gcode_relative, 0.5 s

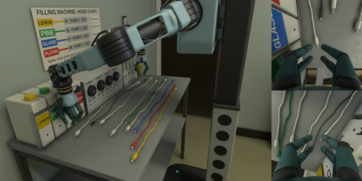R 471 -334 88, -2 5 -100, 91 42 0, 21, tips 19 -18 131, 19 19 132, -19 19 131, -19 -18 131. L 496 402 87, 0 -5 -100, -100 -1 0, 20, tips 19 18 131, 19 -18 131, -19 -18 131, -19 18 131. Base. Camera -72 954 501, 39 -84 -37, -91 -40 -5

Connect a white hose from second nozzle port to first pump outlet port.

T1 G91 G1 X27.6 Y-12.7 Z-1.1 A0.1 B0.1 C-19.1 S21.2
T2 G91 G1 X0.0 Y0.0 Z0.0 A0.0 B0.0 C0.0 S20.2
